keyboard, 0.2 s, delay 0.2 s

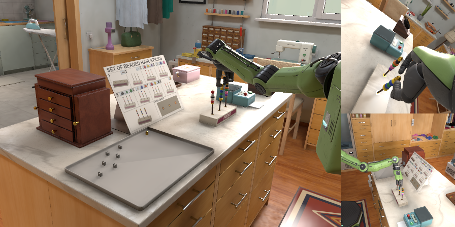R 262 390 1389, 3 100 3, 65 -5 76, 10, tips 17 29 106, 17 65 108, 7 44 74, -10 40 66. Base. Camera 551, 1 36 93, 100 -4 0

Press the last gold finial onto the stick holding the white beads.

> a35 f9 s14 i1 q5 j1 x1
